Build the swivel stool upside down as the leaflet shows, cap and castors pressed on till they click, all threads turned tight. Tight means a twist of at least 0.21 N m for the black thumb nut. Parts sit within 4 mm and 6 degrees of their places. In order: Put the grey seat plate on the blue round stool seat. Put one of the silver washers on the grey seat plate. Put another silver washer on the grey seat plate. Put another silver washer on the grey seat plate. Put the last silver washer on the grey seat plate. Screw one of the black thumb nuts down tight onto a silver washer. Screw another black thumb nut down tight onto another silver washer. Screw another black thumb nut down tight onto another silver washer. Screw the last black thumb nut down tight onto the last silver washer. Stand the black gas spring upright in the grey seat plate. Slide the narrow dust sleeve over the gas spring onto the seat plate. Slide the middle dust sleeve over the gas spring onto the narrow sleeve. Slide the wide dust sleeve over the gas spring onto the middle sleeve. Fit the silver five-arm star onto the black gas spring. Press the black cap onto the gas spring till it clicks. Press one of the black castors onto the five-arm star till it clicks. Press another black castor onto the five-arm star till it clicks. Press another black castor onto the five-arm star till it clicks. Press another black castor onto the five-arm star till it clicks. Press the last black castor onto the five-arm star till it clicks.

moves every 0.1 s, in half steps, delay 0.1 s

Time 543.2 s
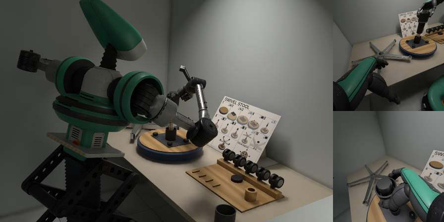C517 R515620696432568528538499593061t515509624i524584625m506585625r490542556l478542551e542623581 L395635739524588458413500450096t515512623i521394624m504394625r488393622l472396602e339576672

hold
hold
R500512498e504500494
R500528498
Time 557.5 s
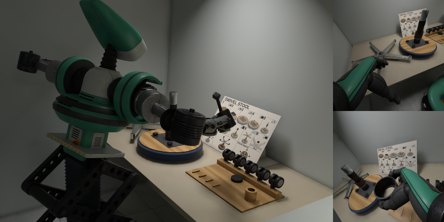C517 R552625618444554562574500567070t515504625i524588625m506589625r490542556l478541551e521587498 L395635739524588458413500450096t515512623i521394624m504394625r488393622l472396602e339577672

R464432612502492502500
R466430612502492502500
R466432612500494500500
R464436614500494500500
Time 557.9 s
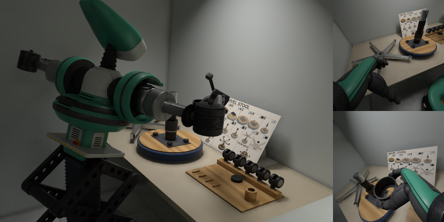C517 R544610642440554559570500571070t515504625i524588625m506589625r490542556l478541551e539585512 L395635739524588458413500450096t515512623i521394624m504394625r488393622l472396602e339576672

R458442614500494500500e564492613
R454448617500494500500e552480619
R448460617500494500500t500524498m500490499r499501499
R440470615500496500500
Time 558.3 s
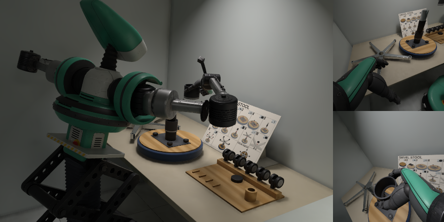C517 R535598667437554556566500575070t515504625i524588625m506589625r490542556l478541551e552584536 L395635739524588458413500450096t515512623i521394624m504394625r488393622l472396602e339576672

R433492606500498500500
R435504595e505488606
R446514573e500492580
R460514548e497498556
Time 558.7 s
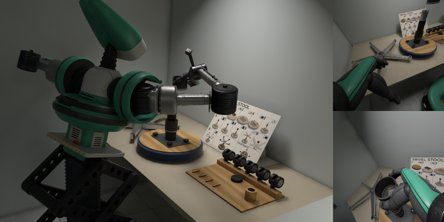C517 R520595689435554554564500577070t514504624i524588625m506589625r489543556l478542551e556581561 L395635740524588458413500450096t515512623i521394624m504394625r488393622l472396602e339576672

R479512525t503524498
hold
R502502500
hold
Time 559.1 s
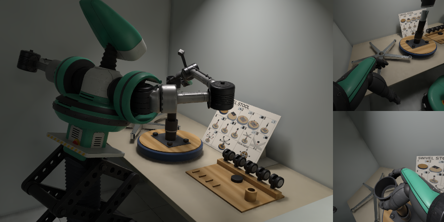C517 R514597696436554554564500577070t514504624i524588625m506589625r489543556l478542551e555581569 L395634740524588458413500450096t515512623i521394624m504394625r488393622l472396602e339576672

hold
hold
R498516500502500502500
R498532502502500504500
R500550502502500504500
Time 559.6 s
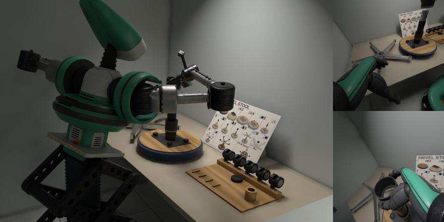C517 R514599696435553555564500577070t515504624i524588625m506589625r489543556l478542551e555582569 L395635739524588458413500450096t515512623i521394624m504394625r488393622l472396602e339576672

R500560502
R500566500
R500562498e498526502
R502550498
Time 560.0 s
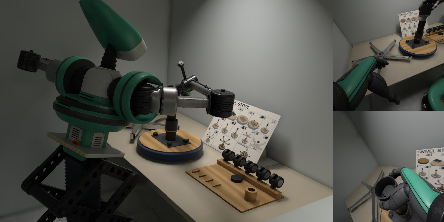C517 R514612696434552555564500577070t515504624i524588625m506589625r489543556l478542551e556589569 L395635739524588458413500450096t515512623i521394624m504394625r488393622l472396602e339576672

R500536500
R500520500
hold
hold
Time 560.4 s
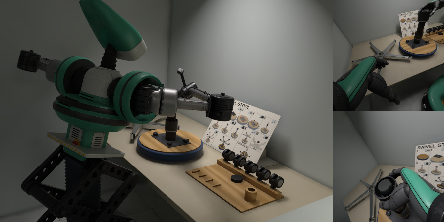C517 R514618696434552555564500577070t515504624i524588625m506589625r489543556l478542551e555592569 L395635739524588458413500450096t515512623i521394624m504394625r488393622l472396602e339576672

hold
hold
hold
R500500500
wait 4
R500500498
R502502498
R502504498
R502504498
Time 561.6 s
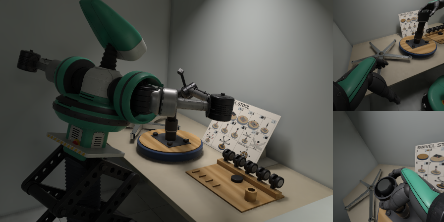C517 R514619696435552555564500577070t515504624i524588625m506589625r489543556l478542551e555592569 L395635739524588458413500450096t515512623i521394624m504394625r488393622l472396602e339576672

R500506498
R500508498
R500508500
R500506500
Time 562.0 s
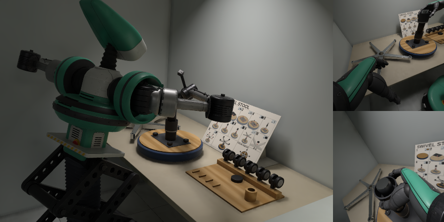C517 R514620696434552555564500577070t515504624i524588625m506589625r489543556l478542551e555593569 L395635739524588458413500450096t515512623i521394624m504394625r488393622l472396602e339576672

hold
hold
hold
R500516500
R500538500
